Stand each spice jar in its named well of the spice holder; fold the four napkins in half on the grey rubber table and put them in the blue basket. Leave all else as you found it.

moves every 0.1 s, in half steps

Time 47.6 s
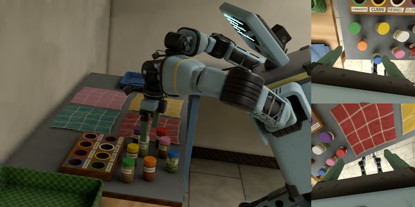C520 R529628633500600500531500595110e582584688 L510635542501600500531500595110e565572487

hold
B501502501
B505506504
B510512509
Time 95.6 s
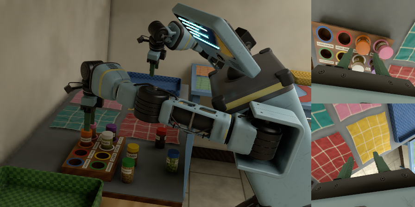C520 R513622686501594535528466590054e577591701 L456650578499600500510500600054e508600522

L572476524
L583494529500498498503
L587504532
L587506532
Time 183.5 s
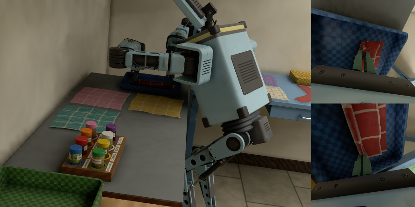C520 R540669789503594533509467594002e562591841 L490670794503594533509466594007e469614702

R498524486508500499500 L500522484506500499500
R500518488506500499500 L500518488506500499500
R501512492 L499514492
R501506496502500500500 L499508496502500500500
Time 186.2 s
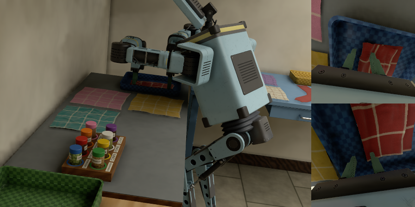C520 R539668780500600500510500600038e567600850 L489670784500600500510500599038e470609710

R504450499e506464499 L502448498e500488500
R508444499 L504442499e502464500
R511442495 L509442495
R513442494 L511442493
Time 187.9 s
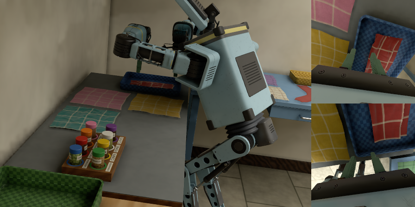C520 R545648769501600499506501600041e569587838 L494649772500600500505500600041e477598693

R501498496 B448526538
B445526540
B448525539
B453523535
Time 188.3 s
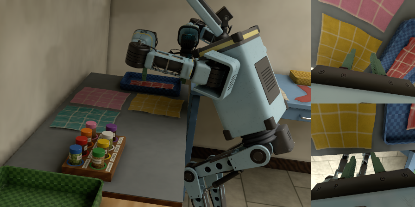C520 R554647735500600500493500600041e569587811 L503648732500600500493500600041e495598656

B461519529
B472514521
R497502504500500500500 B485507512
hold
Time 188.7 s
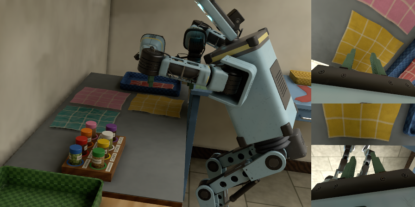C520 R561647718500600500486500599041e571587795 L511648711500600501486499599041e507598636

hold
hold
hold
hold
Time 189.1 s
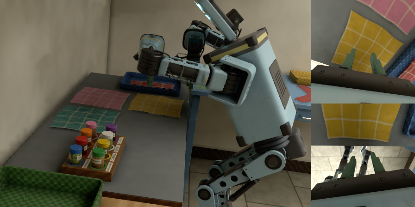C520 R560647720500600500486500599041e570587796 L510648713500600500486500599041e506598636

hold
R500500502
hold
hold
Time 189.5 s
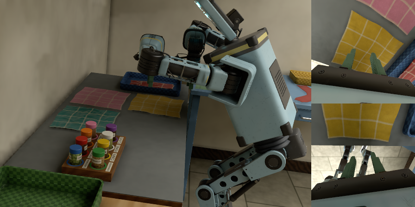C520 R561647720500600500486500599041e571587796 L510648713500600500486500599041e506598636

R497504494500502500500 L496504497500502500500
R492508485500504500500 L491510493500504500500
R486516472500506500500 L482518485500506500500
R479524461500510500500 L476524481500510500500
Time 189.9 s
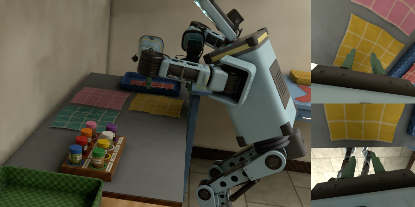C520 R558650715500600500490500599041e569588792 L507651710500600500490500599041e506599634

R474530450500512500500 L469532476500514500500
R469534443500514500500 L465536473500516500500
R467536441500514500500 L463536473500516500500
R467534441500514502500e476514436 L463536473500514500500
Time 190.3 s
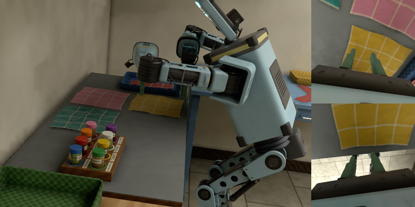C520 R552657703501600500500500600041e562592780 L500659705500600500501500600041e506604629

R469534441500516502500e480510437 L465536473498514500500
R471536444500516502500 L471536478498516500500
R478536457500510502500 L480534485500510500500
R486534472 L487532490
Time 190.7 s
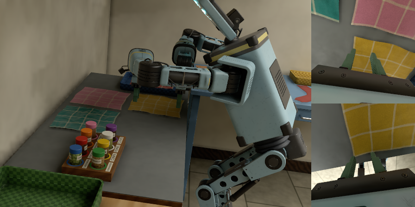C520 R547664693500600501509499600041e558596768 L495666701500600500509500600041e507607625

R493526489 L493522495
R497518496498500500500 L498514498
L500506500
R500502500
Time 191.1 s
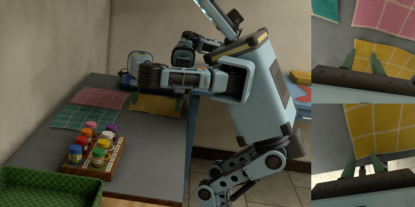C520 R545668691500600500509500600041e558599766 L494669700500600500509500600041e507609625

hold
L500500500
R500502500 L500502500
R498514500 L500516498
R498528500 L501530496
R498532500 L501532496
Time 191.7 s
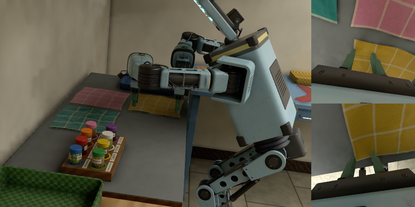C520 R545671691500600500509500600041e557600766 L494672700500600500509500600041e507611625

R498528500 L500528498
R500520500 L500522500
R500514500 L500514500
R500508500 L500508500
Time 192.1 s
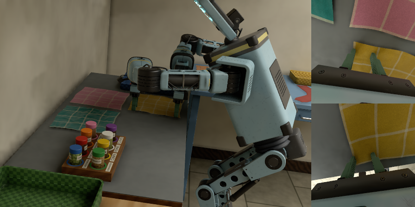C520 R545675691500600500509500600041e557603765 L494677699500600500509500600041e507613625

R500506500 L500506500
R500502500500500500497 L500504500500500500497
R500502500500500500509
hold
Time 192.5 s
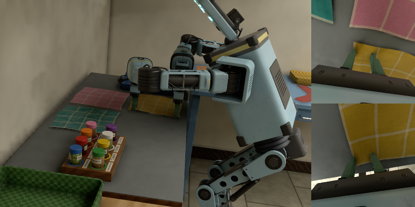C520 R545676691500600500509500600040e557603765 L494677699500600500509500600039e507613625

hold
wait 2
R499502504500500500495 L501504504500500500495
R501504508 L501504508
R500504512500500500495 L501504510500500500495
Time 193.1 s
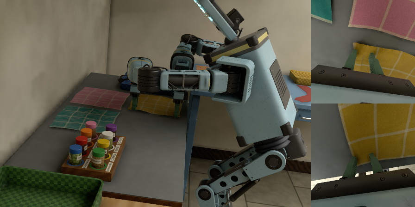C520 R545676692500600500509500600032e557603766 L494677700500600500509500600030e507613625

R500504512502500500495 L500504512
R500504512502500500495 L500504512500500500495
R500504514500500498495 L502504512
R500504514500500498495 L502504512500500500495
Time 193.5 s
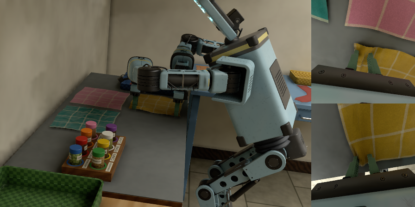C520 R545676694500600500509500600024e557603768 L494677702500600500509500600025e507613627

R500504514500500500495 L500504512
R500504512502500500495 L501504510500500500495
R501504510502502500495 L501504508
R501504506500502500495 L501504506502500500496
